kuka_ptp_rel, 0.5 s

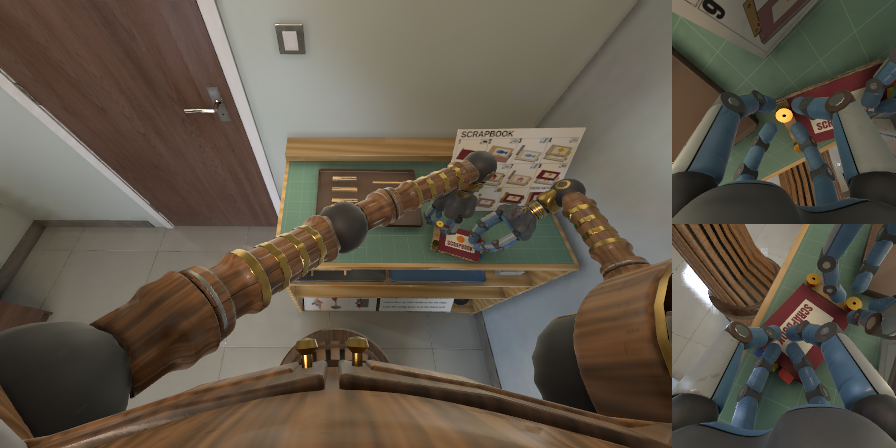R joints 85 56 -93 71 101 -102 16, 474 -496 43, -25 72 -64, 82 -19 -54, 17, tips 0 -18 179, 18 -1 179, 0 18 179, -19 0 178. L joints -39 56 -42 42 34 -90 158, 558 -392 49, 0 0 -100, 3 -100 0, 36, tips 0 28 179, 28 0 179, 0 -28 179, -28 0 179. Torso joints 441. Base. Camera 101 -6 848, 50 -1 -87, -3 -100 0

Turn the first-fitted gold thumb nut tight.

R: GRIP(27.3)
R: SET_ring({ring_x 1.1, ring_y -0.1, ring_z 1.4})
L: PTP_REL {A1 -0.13, A2 0.00, A3 0.02, A4 -0.39, A5 0.01, A6 0.29, A7 -0.34}
L: GRIP(33.8)
L: SET_thumb({thumb_x 0.0, thumb_y -2.5, thumb_z 0.0})
L: SET_index({index_x -3.4, index_y 0.5, index_z -0.3})
L: SET_middle({middle_x 0.5, middle_y 3.0, middle_z -0.2})
L: SET_ring({ring_x 2.5, ring_y 0.0, ring_z 0.0})
